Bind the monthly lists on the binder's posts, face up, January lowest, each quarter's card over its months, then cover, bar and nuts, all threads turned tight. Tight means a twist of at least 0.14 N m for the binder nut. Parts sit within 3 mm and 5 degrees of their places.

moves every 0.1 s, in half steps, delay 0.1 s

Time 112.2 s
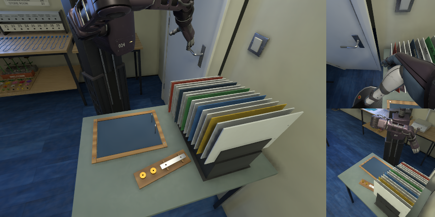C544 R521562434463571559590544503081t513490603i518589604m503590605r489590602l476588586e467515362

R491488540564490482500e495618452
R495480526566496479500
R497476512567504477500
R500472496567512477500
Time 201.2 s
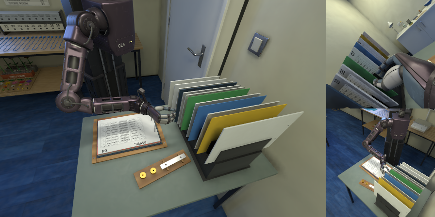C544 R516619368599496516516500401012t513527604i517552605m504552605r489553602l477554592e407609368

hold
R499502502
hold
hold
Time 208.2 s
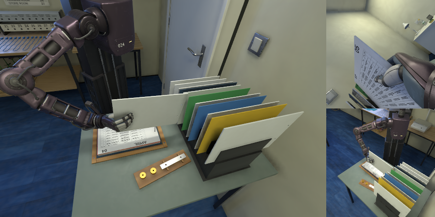C544 R469611354588477541539486409000t513534604i517548605m503545604r489542602l477544592e382577355

R462508507535502509500
R471510511539502510500
R473508512541502511500
R473508512539502510500
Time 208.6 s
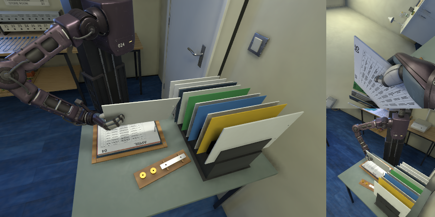C544 R461613355590474534538511408000t513534604i517548605m503545604r489542602l477544592e379570354

R472508514539502510500
R472508514539502510500
R475508513539502510500
R475512513539502510500
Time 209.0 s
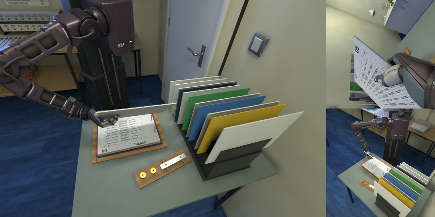C544 R455615357593473525534540415000t513535604i517548605m503546604r489542602l477544592e377564353

R475516513539502510500
R476520511539502510500
R478522510539502510500
R478526510541500511500
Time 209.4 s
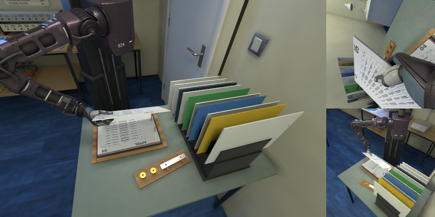C544 R449619359596475516528564429000t513535604i517548605m503546605r489542602l477544592e377559353

R477528512540502513500
R477528512538502512500t500513495i500490496m501497499
R478526510539502510500
R481532509539502510500
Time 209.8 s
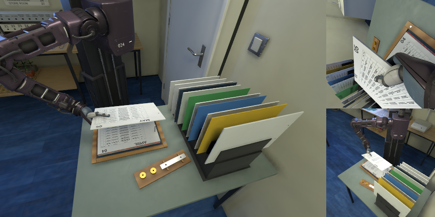C544 R444625361598480508521584450000t513535604i518548605m503546605r489543602l477544592e377556352

R485540509538502512500
R491550507538500512500
R496554505535500511500
R501536503521502507500
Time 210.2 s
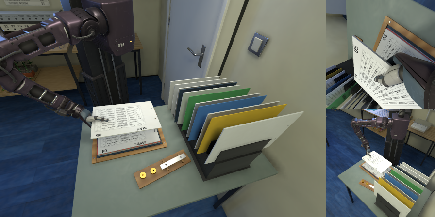C544 R441634362599487502513596474000t513535604i518548605m504546605r489543602l477544592e377556352

R502514501
hold
hold
hold
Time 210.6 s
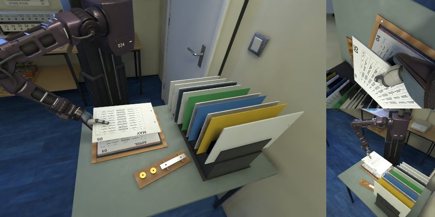C544 R441637362599489501511597480000t513535604i518548605m504546605r489543602l477544592e377558353

hold
R504496502
R504496502501500498500
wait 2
R503508503
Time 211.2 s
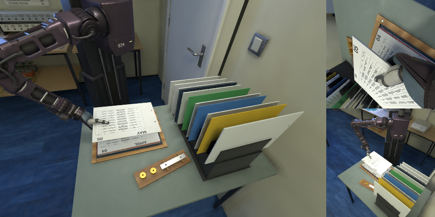C544 R441637362599489501511597480000t513535604i518548605m504546605r489543602l477544592e377558353

R503518503
R501522503
R501522503
R502522501
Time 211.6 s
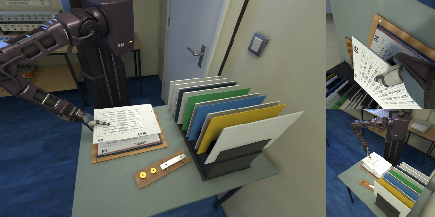C544 R441641362599489501511597480000t513535604i518548605m504546605r489543602l477544592e376561354

R504518502
R502512501
hold
hold
